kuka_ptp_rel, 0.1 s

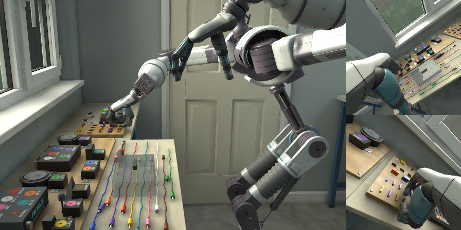R joints 111 39 -98 117 35 -82 87, 707 -65 23, 5 -9 -99, 100 -3 6, 10, tips 24 37 133, 26 79 135, 9 54 92. L joints 102 131 -53 128 112 -63 3, 362 582 369, 0 0 -100, -100 0 0, 119, tips 22 14 152, 30 -130 154, 6 -130 154. Torso joints 389. Base. Camera 445 1503 487, 0 -97 -25, -100 0 0

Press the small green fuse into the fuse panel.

R: GRIP(9.8)
